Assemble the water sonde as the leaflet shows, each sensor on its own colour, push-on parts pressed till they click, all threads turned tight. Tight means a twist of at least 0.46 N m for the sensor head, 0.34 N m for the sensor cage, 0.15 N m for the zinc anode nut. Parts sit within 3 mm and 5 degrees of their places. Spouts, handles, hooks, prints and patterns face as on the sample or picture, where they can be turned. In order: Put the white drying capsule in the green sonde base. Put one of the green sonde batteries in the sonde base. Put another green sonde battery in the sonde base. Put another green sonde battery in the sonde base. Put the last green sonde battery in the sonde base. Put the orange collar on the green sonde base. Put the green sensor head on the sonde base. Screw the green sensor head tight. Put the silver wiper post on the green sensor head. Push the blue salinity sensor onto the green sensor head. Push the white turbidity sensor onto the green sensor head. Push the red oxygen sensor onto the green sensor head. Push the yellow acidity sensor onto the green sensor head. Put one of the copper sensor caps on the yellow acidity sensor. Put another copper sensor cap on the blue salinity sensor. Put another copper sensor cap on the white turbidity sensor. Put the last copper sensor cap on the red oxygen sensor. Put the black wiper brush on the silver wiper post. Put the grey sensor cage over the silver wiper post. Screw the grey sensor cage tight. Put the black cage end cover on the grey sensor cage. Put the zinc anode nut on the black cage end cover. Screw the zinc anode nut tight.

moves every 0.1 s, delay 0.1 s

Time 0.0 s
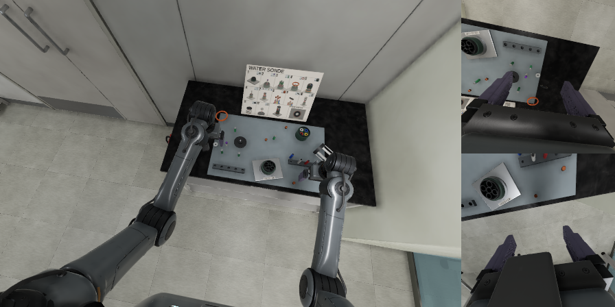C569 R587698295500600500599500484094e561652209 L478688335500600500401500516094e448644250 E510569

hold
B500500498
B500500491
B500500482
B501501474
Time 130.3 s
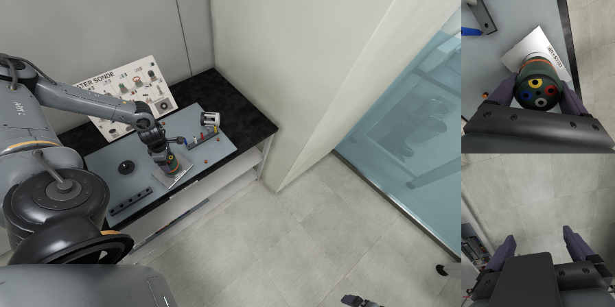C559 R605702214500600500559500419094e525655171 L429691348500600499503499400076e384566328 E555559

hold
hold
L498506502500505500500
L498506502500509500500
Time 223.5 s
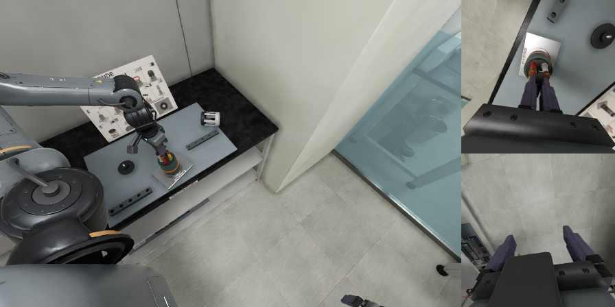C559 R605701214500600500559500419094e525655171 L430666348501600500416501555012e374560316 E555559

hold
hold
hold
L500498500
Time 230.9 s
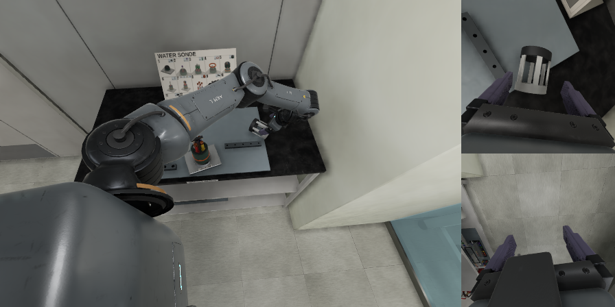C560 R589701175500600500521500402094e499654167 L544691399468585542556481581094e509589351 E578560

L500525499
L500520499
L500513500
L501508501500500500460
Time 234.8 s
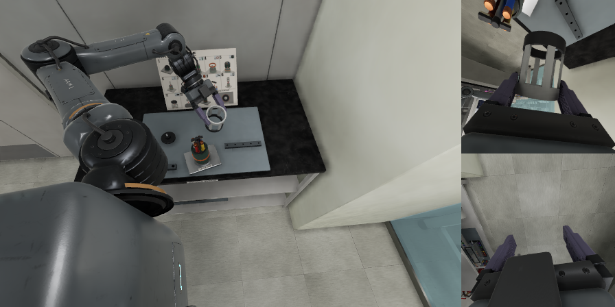C560 R589701175500600500521500402094e499654167 L484641368551572454572494570074e399572347 E578560

L461494483485505491500e495476494
L464500484486504492500e502476500
L474506489490504494500e508487506
L486511494493503496500e511497510
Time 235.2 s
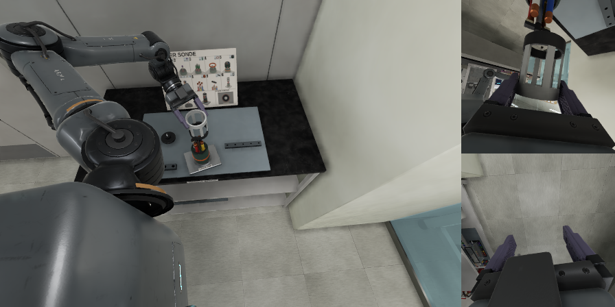C560 R589701175500600500521500402094e499655167 L468639360556554437576498565074e397562344 E578560

L495508497
L498503499499500500500
hold
hold
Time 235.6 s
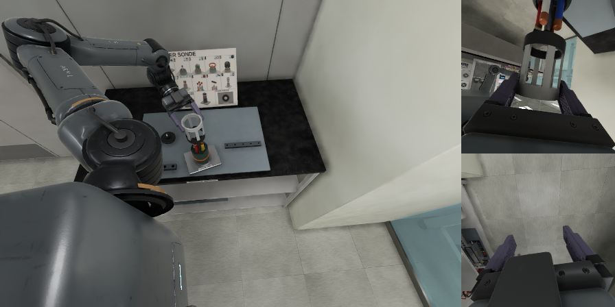C560 R589701175500600500521500402094e499654167 L465642359556549433577500564074e399561346 E578560

L502510500
L502521500499499500500
L501527500
L500529500
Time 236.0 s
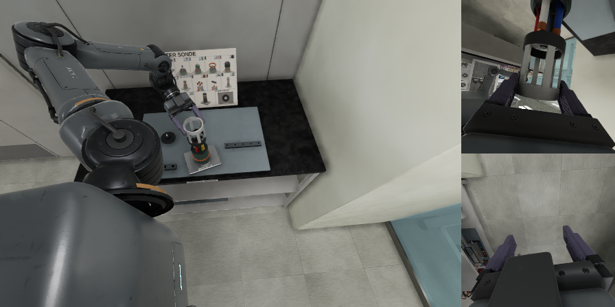C560 R589701175500600500521500402094e499654167 L466648359556548433576500564074e400564348 E578560

L500528500
L500524500501500501500
L500517501
L499512501
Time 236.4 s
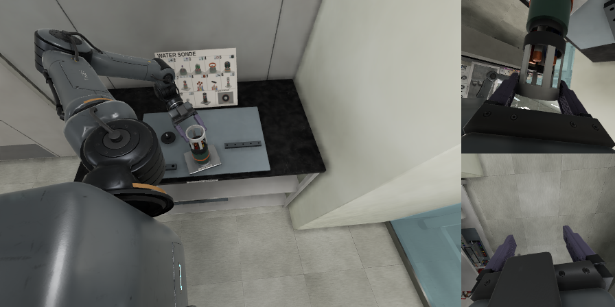C560 R589701175500600500521500402094e499654167 L466659359556549433577500564074e404569351 E578560

L499510500
L500508500
hold
L500501501
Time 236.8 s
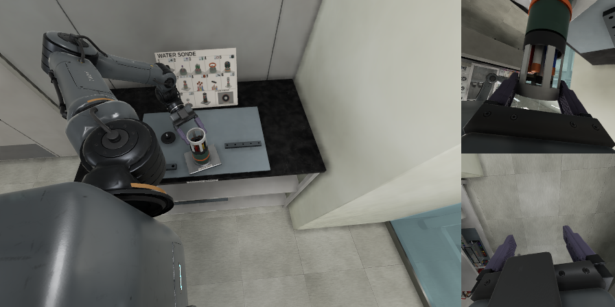C560 R589701175500600500521500402094e499654167 L466663359556549433577500564074e405571352 E578560

hold
hold
L500501501500500500517
hold
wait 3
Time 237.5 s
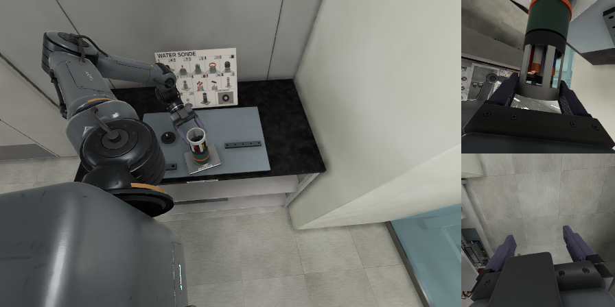C560 R589701175500600500521500402094e499654167 L465663359556549433577500564077e405571352 E578560

L501500500
L500500500501500500500
L500502499506500504500
L500503499510500509500
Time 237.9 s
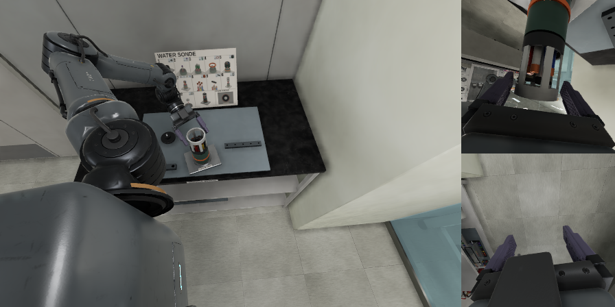C560 R589701175500600500521500402094e499654167 L466664359555551434577500564091e405571352 E578560

L500503500512499511500e485496485
L500503501512499510500
L500502500508500506500
hold
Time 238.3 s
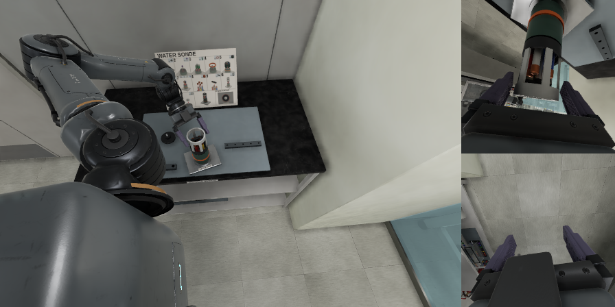C560 R589701175500600500521500402094e499654167 L466665359547569445576500565091e399569347 E578560

hold
hold
L500502500505500505500
L500503500511500510500
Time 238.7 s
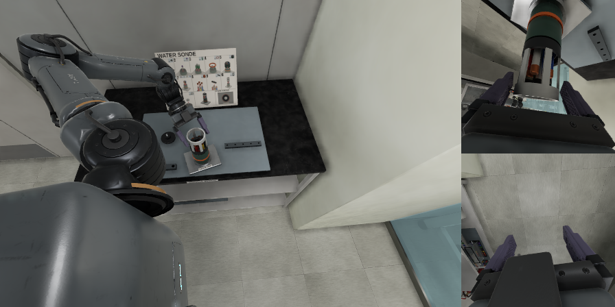C560 R589701175500600500521500402094e499654167 L466666359544573448576500565091e398568346 E578560

L500502500513500511500
L500502500513500511500
L499503501513500511500e496496496
L499503501513500511500
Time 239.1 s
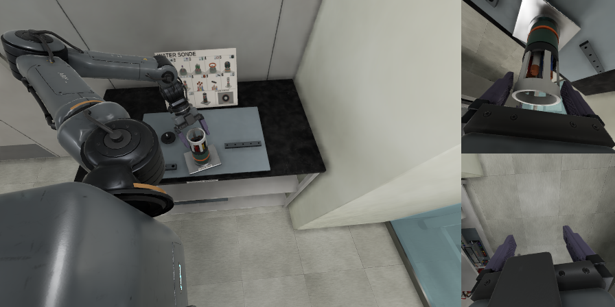C560 R589701175500600500521500402094e499654167 L466666359532587462576501565091e396565344 E578560

L500502501513500511500
L499501501513500511500
L499501501513500511500
L500501501513500511500
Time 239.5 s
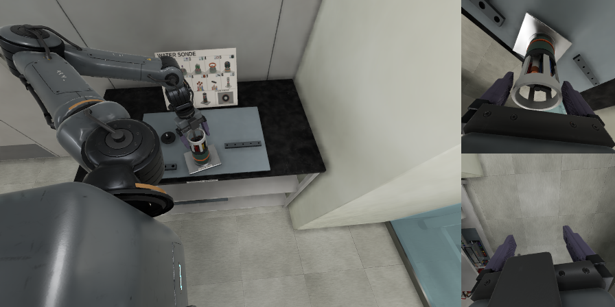C560 R589701175500600500521500402094e499654167 L465667360516597480576501565091e397563344 E578560

L499501501513500511500
L500501501512497510500e511502511
L499500500507480507500
L500500500502462502500
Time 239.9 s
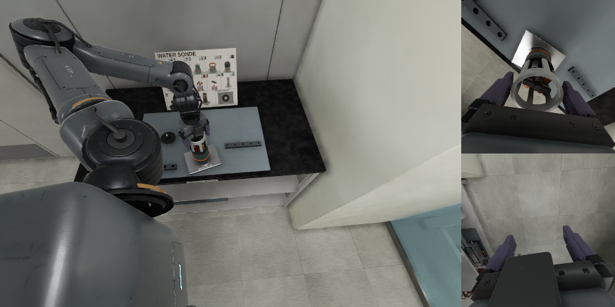C560 R589701175500600500521500402094e499654167 L465667360501600499572500570091e401562348 E578560

L500500500500454500500e496504498
L500500500499452500500
L500500500499452500500e497506498
L500500500500452500500
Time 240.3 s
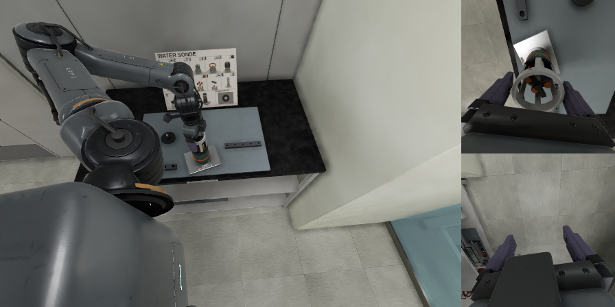C560 R589701175500600500521500402094e499654167 L465668360500600499510501599091e401564348 E578560

L500500500500452500500e498508498
L500500500500452500500
L500500500500453500500
L500500500500453500500e499507499
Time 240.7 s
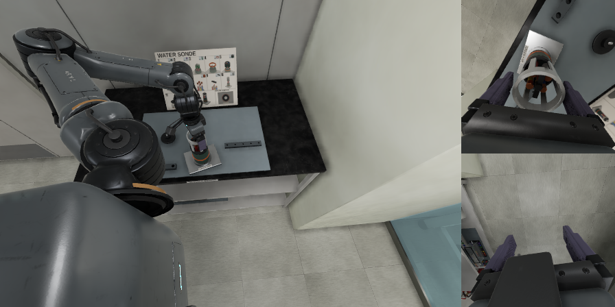C560 R589701175500600500521500402094e499654167 L465667360501600500440500580091e400566347 E578560

L500500500500452500500
L500500500500454500500
L500500500500464500500e497505498
L500500500500475499460
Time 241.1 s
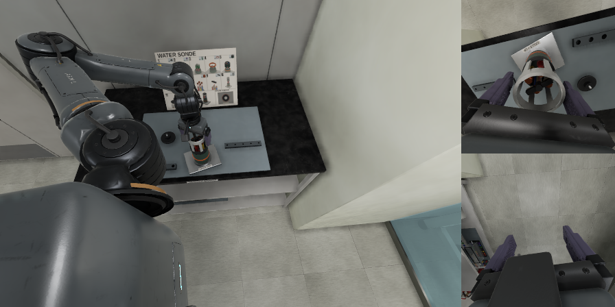C560 R589701175500600500521500402094e499654167 L465667360500600501403500523091e399568347 E578560

L500501500500485500460
L500500500500492500460
L500500500500497500460
L502499500500500500490
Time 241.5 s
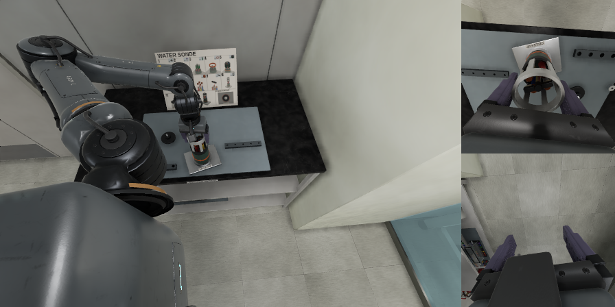C560 R589701175500600500521500402094e499654167 L465668360500600501400500503077e399570346 E578560

L501499500500500500490
L501499500500504500490
L501499500500523500500
L501500500500543500500e501497501
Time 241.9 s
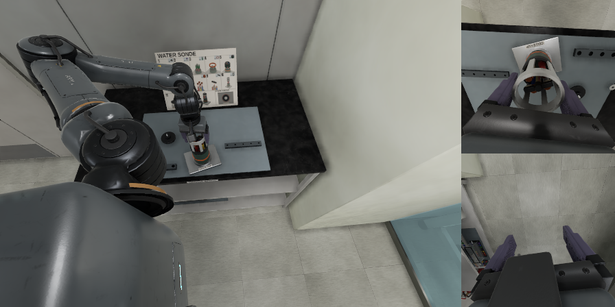C560 R589701175500600500521500402094e499654167 L465668360500600501400500510076e399570346 E578560

L501500500500551500500
L501500500500552500500e503496502
L501500500500552500500
L501500500500552500500e502493502
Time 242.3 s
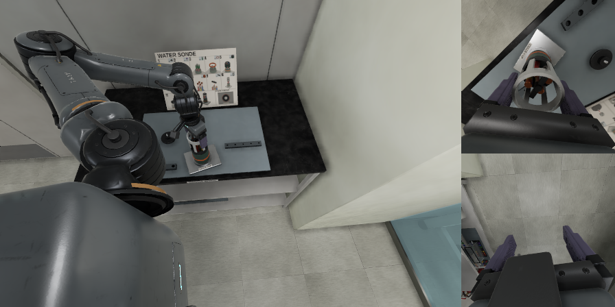C560 R589701175500600500521500402094e499654167 L465668360501600500435500576076e399567347 E578560

L501500500500552500500
L501500500500553500500e503496502
L501500500500553500500
L501500500500552500500e504494503
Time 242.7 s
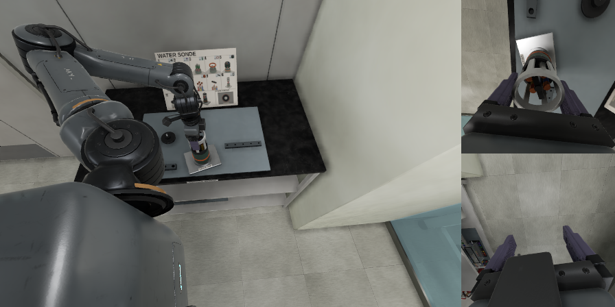C560 R589701175500600500521500402094e499654167 L465667360501600500510500599076e400564348 E578560

L501500500500552500500e504495503
L501500500500552500500
L501500501500552500500e504495503
L501500501500553500500
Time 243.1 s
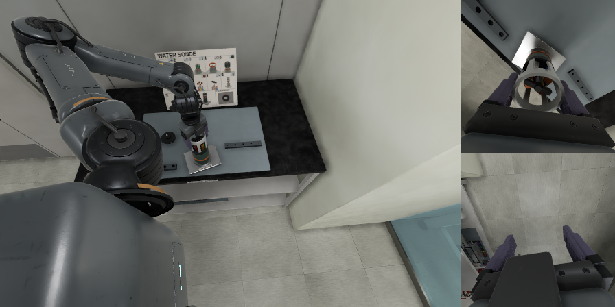C560 R589701175500600500521500402094e499654167 L465668360500600499579500562076e402562349 E578560

L501500501500552500500e505497503
L501500501500552500500
L501500501501552500500
L501500501501552500500e504496502
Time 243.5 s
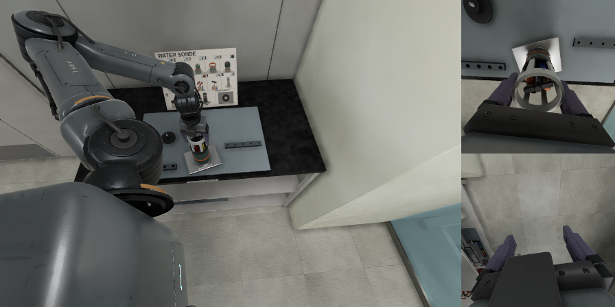C560 R589701175500600500521500402094e499654167 L465668360499600499599500486076e403560350 E578560

L502500501500553500500
L502500501500552500500e502496502
L502500501500552500500
L502500501500553500500
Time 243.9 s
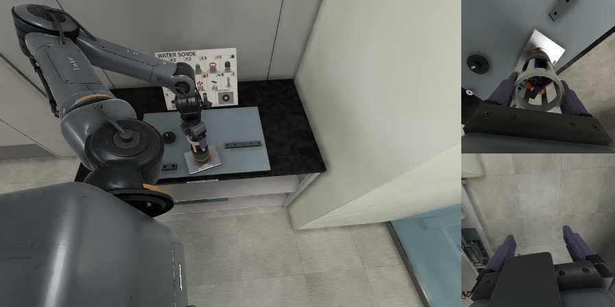C560 R589701175500600500521500402094e499654167 L465668360499600500559500419076e405557351 E578560

L502500501500552499500e501495500
L502500500500552499500
L502500500500552499500e501496500
L502500500500552499500
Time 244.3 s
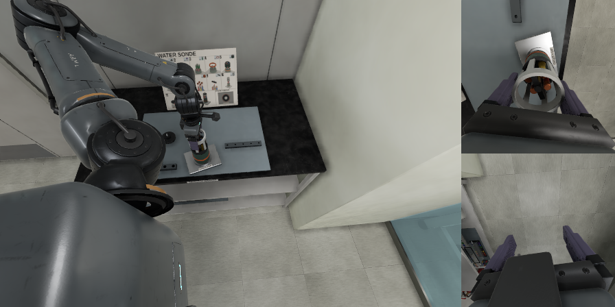C560 R589701175500600500521500402094e499654167 L464668360499600500482500402076e407555351 E578560

L502500500500553499500e502495500
L502500500500551499500
L502500500500540499500
L502500500500528499515e501499500
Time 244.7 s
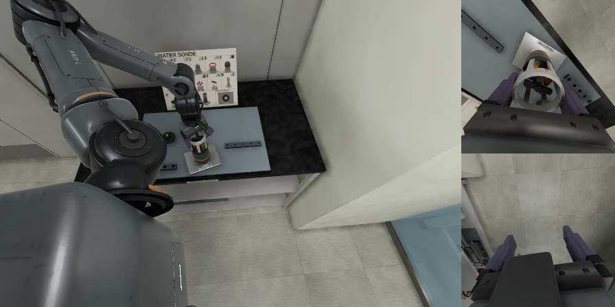C560 R589701175500600500521500402094e499654167 L465668360499600501419500442076e408552352 E578560

L502500500500516499500
L502500500500508499500
hold
hold
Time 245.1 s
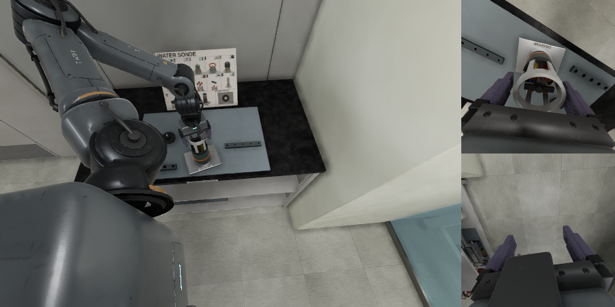C560 R589701175500600500521500402094e499654167 L465668360500600501408501462091e408552352 E578560

hold
L499500500500496500500
L500500500500478500500
L500500500500458500500e497506499
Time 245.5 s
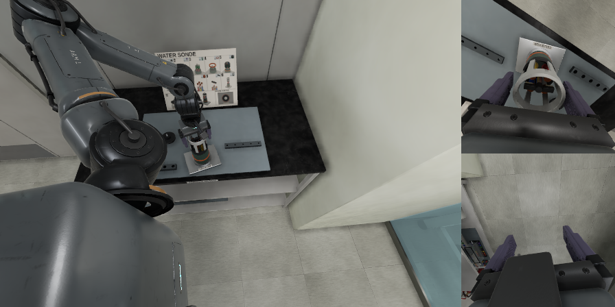C560 R589701175500600500521500402094e499654167 L465668360500600501411501455091e408552352 E578560

L500500500500449500500
L499500500500451500500
L500500500500470500500e499504500
L500500500500490500500
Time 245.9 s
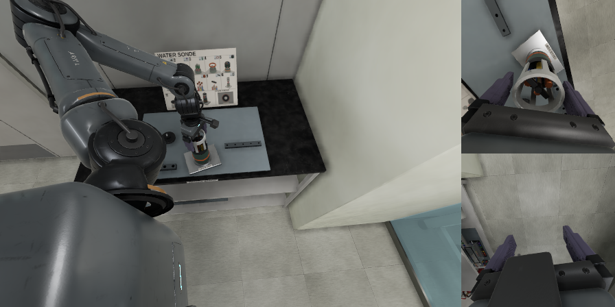C560 R589701175500600500521500402094e499654167 L465668360500600501461501408091e407553351 E578560

hold
hold
L500500500499478500500
L500500500499456500500e497505499
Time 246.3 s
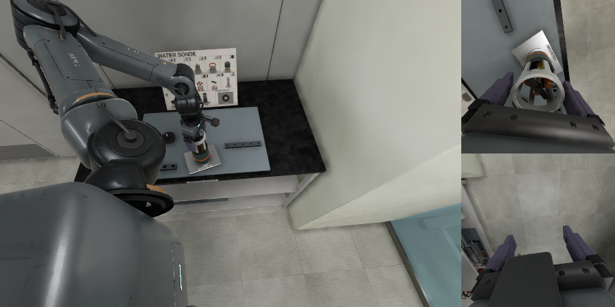C560 R589701175500600500521500402094e499654167 L465668360500600501469501405091e407554351 E578560

L500500500500449500500
L500500500500448500500e498506499
L500500500500447500500
L500500500500447500500e498508499
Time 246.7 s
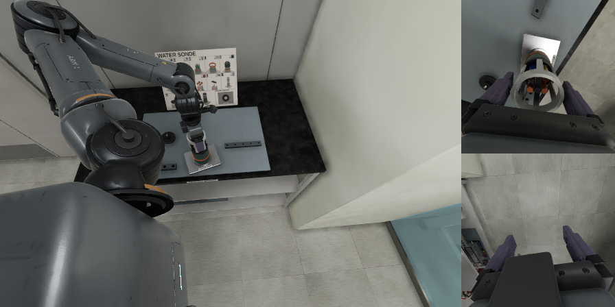C560 R589701175500600500521500402094e499654167 L465668360500600500545500411091e406556351 E578560

L500500500500448500500
L500500500500448500500e496506498
L500500500500448500500
L500500500500448500500e496506498
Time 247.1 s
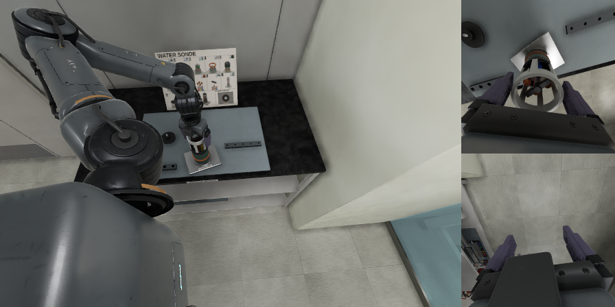C560 R589701175500600500521500402094e499654167 L465668360500600500596500471091e404559350 E578560

L500500500500448500500
L500500500500448500500e499506499
L500500500499448500500
L500500500499448500500e497507498
